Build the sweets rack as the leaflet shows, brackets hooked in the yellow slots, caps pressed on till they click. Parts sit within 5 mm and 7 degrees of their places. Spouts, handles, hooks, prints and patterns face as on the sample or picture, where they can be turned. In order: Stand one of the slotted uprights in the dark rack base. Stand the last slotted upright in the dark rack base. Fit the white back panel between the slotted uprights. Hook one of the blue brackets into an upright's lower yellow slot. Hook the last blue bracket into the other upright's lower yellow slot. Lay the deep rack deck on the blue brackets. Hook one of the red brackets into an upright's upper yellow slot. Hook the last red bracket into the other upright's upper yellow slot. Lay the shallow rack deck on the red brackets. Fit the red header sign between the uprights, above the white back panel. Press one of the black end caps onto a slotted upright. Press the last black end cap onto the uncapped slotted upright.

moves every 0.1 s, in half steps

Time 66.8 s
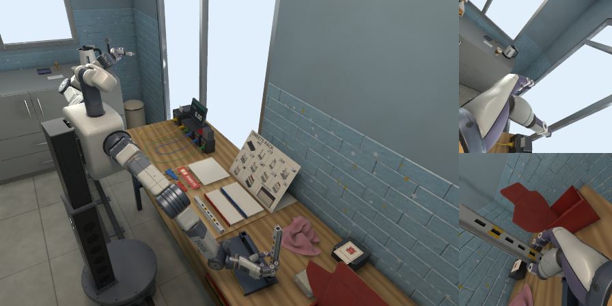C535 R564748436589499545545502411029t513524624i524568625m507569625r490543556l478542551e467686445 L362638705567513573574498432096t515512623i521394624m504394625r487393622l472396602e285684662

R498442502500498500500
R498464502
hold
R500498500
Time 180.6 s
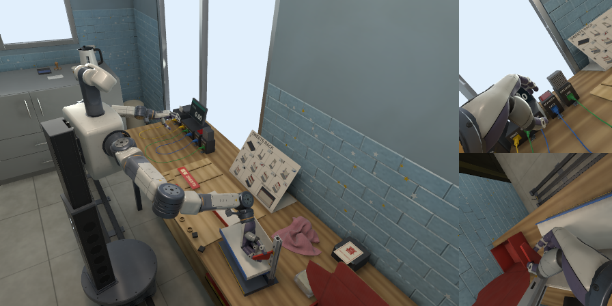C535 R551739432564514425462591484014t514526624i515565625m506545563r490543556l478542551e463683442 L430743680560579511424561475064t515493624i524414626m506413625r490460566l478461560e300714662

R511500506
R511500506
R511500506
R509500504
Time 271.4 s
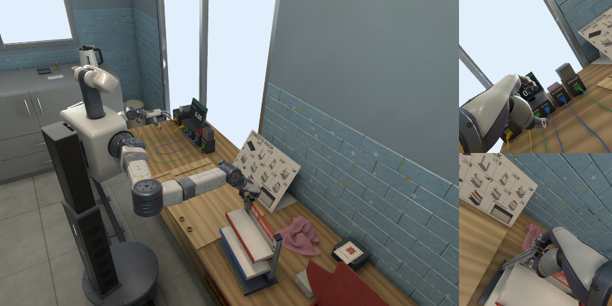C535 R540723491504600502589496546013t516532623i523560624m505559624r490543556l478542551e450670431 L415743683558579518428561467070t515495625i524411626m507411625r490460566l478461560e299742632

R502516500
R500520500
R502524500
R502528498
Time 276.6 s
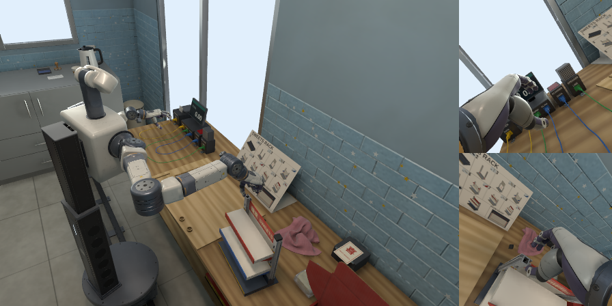C535 R541711491505600502588495547044t515517624i524576626m506576625r490541567l478539559e450669432 L415743683558579518428561467070t515495625i524411626m507411625r490460566l478461560e299742632

Rr500500499
hold
hold
hold
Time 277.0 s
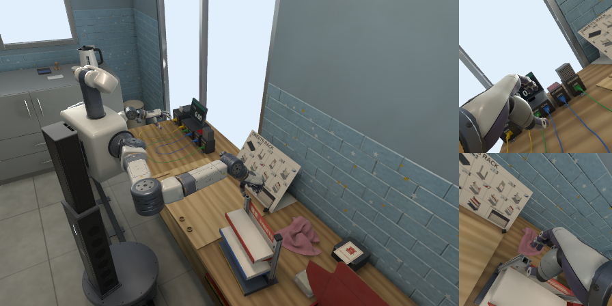C535 R541712491505600502588495547044t515517624i524576626m506576625r490540566l478539559e450669432 L415743683558579518428561467070t515495625i524411626m507411625r490460566l478461560e299742632

hold
hold
hold
Rt506503501i500505500m500502501
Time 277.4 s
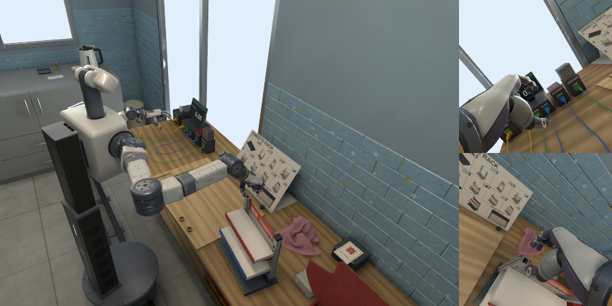C535 R541712491505600502588495547044t515517624i524576626m506576625r490540566l478539559e450669432 L415743683558579518428561467070t515495625i524411626m507411625r490460566l478461560e299742632

Rt531518498i501519499m500512502r500499508l500500502
Rt549539485i502543489m500536502r498512537l499501517
Rt545557468i502552479m499563485r493556552l491526542
Rt516563457i502540478m498556479r493598523l482570532
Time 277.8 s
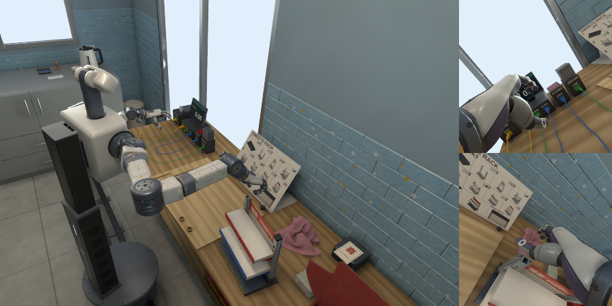C535 R541712491505600502588495547048t571565602i526627611m506630621r486574618l476552595e450669432 L415743683558579518428561467070t515495625i524411626m507411625r490460566l478461560e299742632

Rt492549464i501520486m498530483r495587492l482577507
Ri500509491m499511491r499538485l490550486
Rt492508495i498501499r500509493l499514490
Rt497493506i493478518m499478513r501490507l499504496
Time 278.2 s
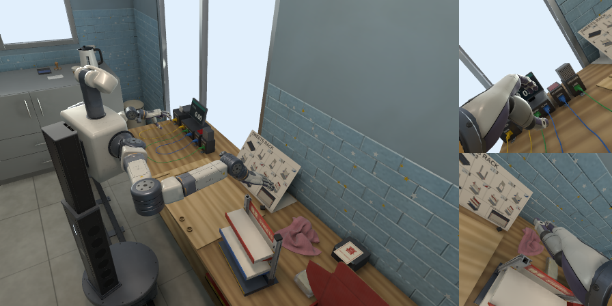C535 R541712491505600502588495547027t560601576i525639602m504648608r483637605l461617591e450669432 L415743683558579518428561467070t515495625i524411626m507411625r490460566l478461560e299742632

Rt493478512i490442529m499425514r502452516l502479512
Rt482465511i492424521m501402478r506413493l511438507
Rt470457500i498435505m503430455r506420455l517425477
Rt473465494i502464496m502473460r503457451l512450459
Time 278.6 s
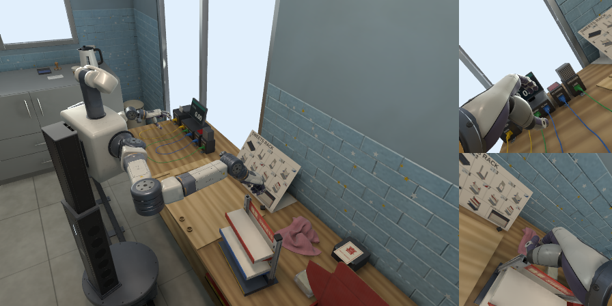C535 R541712491505600502588495547000t535560586i516557627m506546586r489542584l473543584e450669432 L415743683558579518428561467070t515495625i524411626m507411625r490460566l478461560e299742632

Rt482478496i502485497l508485466
Rt493492498i501494498m500498493r501499493
Rt498498499i500495498m500499495r500501495l501500495
R498498500503502495500t498498499i500498500m500500497
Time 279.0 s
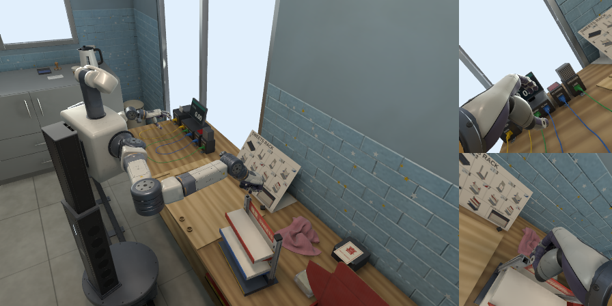C535 R541712491505600502588494547000t523546582i517546624m506543575r490540567l478538561e450669432 L415743683558579518428561467070t515495625i524411626m507411625r490460566l478461560e299742632

R495496497508502490500t498498498i500499500
R491494494515502485500i500499500
R488492492522502479500i500501500
R488492492524504477500
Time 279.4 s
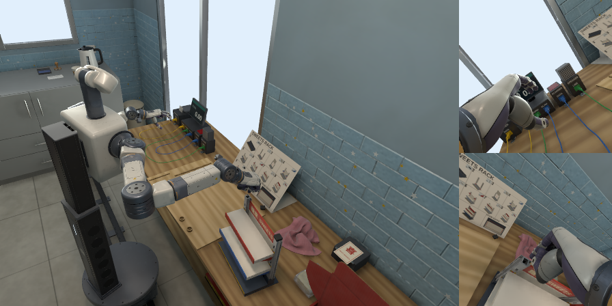C535 R540710491517598514587479543000t521544581i517547624m506544574r490540566l478538560e443670429 L415743683558579518428561467070t515495625i524411626m507411625r490460566l478461560e299742632

R488494492522504479500
R491506494517502484500i500499500
R495520497510502490500e478520492
R498524500i500499500
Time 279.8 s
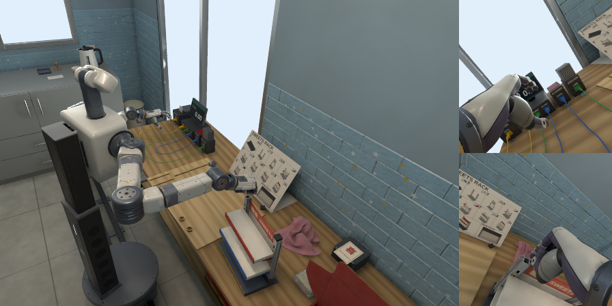C535 R538712490527593523585466539000t521544581i517547624m506544574r490540566l478538560e435673426 L415743683558579518428561467070t515495625i524411626m507411625r490460566l478461560e299742632

R500514500i500501500
hold
hold
hold
R500502500i500502501
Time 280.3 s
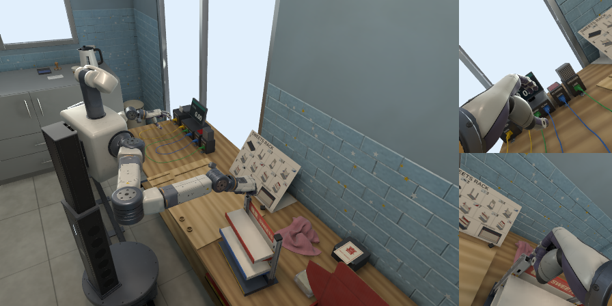C535 R538713490527593523585466539000t521544580i518546624m506544574r490540566l478538560e435674426 L415743683558579518428561467070t515495625i524411626m507411625r490460566l478461560e299742632

R500508500
R500512500
R500514500
R500514500
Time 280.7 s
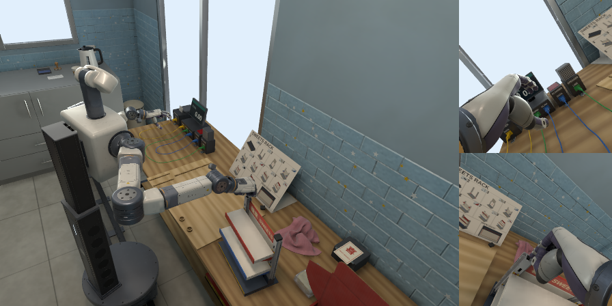C535 R538715490527594522585466539000t521544580i518548625m506544574r490540566l478538560e435674426 L415743683558579518428561467070t515495625i524411626m507411625r490460566l478461560e299742632

R500512500
R500512500
R500512500
R500512500
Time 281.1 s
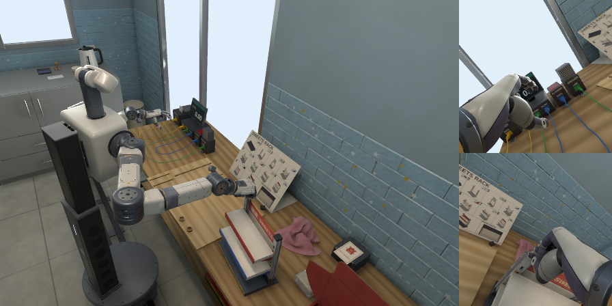C535 R538717490527594523585466539000t521544580i518548625m506544574r490540566l478538560e435674426 L415743683558579518428561467070t515495625i524411626m507411625r490460566l478461560e299742632

R500512500
R500512500i499500500
R500512500
R500512500
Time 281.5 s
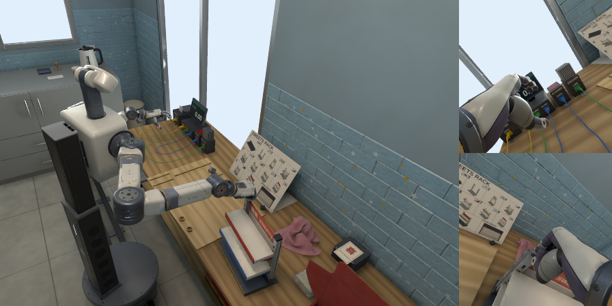C535 R538720490527593523585466539000t521544580i517548625m506544574r490540566l478538560e435674426 L415743683558579518428561467070t515495625i524411626m507411625r490460566l478461560e299742632

R500514500
R502514500
R502512500
R500514500
